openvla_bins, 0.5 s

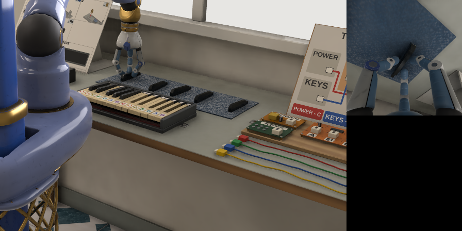R -156 -153 2029, -5 93 36, -85 -23 47, 27, tips 0 -22 147, 19 10 146, -19 11 147. Base. Camera 611, 5 -93 -35

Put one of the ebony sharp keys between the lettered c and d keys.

128 128 128 128 128 128 7 128 135 128 124 126 128 133 125 128 128 128 128
